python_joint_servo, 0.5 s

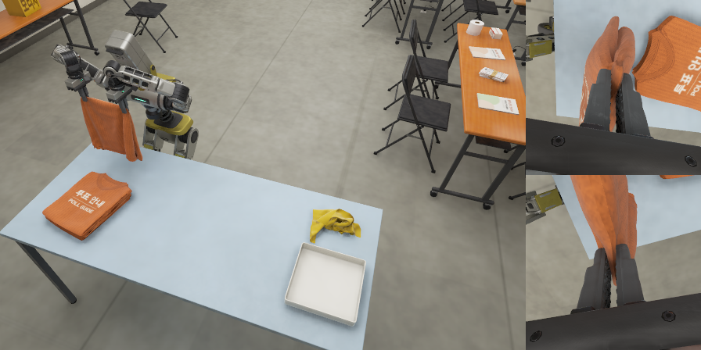R joints 149 29 -104 88 -39 107 -29, 339 -118 428, 0 0 -100, 100 0 0, 7. L joints 139 30 -91 88 134 -113 -23, 341 117 428, 0 0 -100, 100 0 0, 7. Torso joints 356. Base. Camera 1363 1239 1430, -64 -26 -72, -39 92 1
right.servo_j([2.593, 0.500, -1.819, 1.537, -0.687, 1.867, -0.508])
right.gripper.move(0.007)
left.servo_j([2.426, 0.515, -1.586, 1.533, 2.339, -1.965, -0.400])
left.gripper.move(0.007)
torso.move(0.356)
base.move(0.000, 0.000, 0.000)

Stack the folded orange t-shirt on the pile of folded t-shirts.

right.servo_j([2.592, 0.499, -1.820, 1.536, -0.687, 1.868, -0.507])
left.servo_j([2.426, 0.515, -1.586, 1.532, 2.339, -1.966, -0.402])
base.move(0.023, 0.000, -0.001)
